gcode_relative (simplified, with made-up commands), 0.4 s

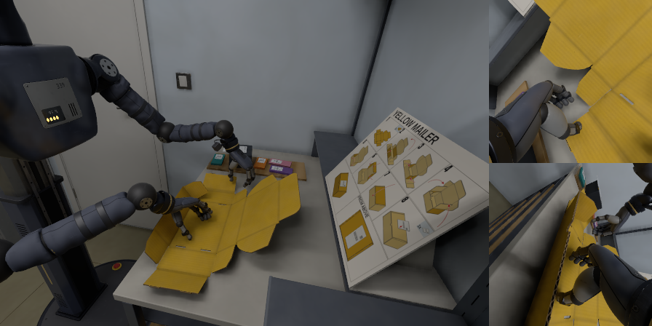R 495 16 18, 51 -4 -86, 14 99 4, 74, tips 15 2 124, 21 92 126, 4 92 125, -12 92 122, -28 94 107. L 577 272 51, -16 2 -99, -98 10 16, 45, tips 15 -17 124, 21 -77 125, 4 -77 125, -12 -77 122, -27 -79 109. Base. Camera 746 -518 564, -16 87 -47, 98 21 4

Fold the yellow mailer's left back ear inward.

T1 G91 G1 X0.0 Y0.0 Z0.0 A0.0 B0.0 C0.0 S72.1
T2 G91 G1 X2.5 Y-33.7 Z-17.5 A0.0 B0.3 C0.0 S45.3
